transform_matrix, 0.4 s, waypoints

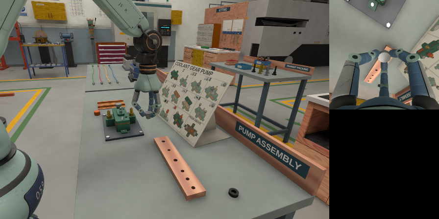R 430 99 126, 0 0 -100, 100 0 0, 24, tips 0 -20 146, 18 11 146, -16 10 146. Base. Camera 263 -536 409, 32 87 -38, 94 -33 2
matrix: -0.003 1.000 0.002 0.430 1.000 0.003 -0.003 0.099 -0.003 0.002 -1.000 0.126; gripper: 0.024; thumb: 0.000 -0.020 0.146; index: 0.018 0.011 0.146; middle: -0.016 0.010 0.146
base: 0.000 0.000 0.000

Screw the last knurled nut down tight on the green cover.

matrix: -0.051 0.999 -0.001 0.368 0.999 0.051 0.000 0.177 0.000 -0.001 -1.000 0.124; gripper: 0.009; thumb: 0.000 -0.008 0.141; index: 0.002 0.001 0.138; middle: -0.001 0.002 0.138
